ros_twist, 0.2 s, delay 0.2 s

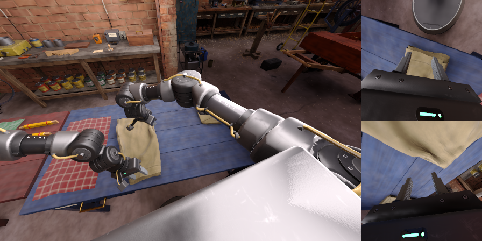R 608 -21 933, 35 -20 -91, 74 66 14, 50. L 341 97 895, -13 -30 -95, 10 95 -31, 52. Base. Camera 121 -28 1506, 58 -23 -78, -37 -93 0

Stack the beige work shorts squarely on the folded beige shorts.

right_twist: {linear: {x: -0.135, y: 0.033, z: 0.000}, angular: {x: 0.11, y: 0.27, z: -0.33}}
right_gripper: {position: 0.050}
left_twist: {linear: {x: 0.016, y: 0.030, z: -0.012}, angular: {x: 0.14, y: 0.11, z: 0.65}}
left_gripper: {position: 0.055}
cmd_vel: {linear: {x: 0.000, y: 0.000}, angular: {z: 0.00}}
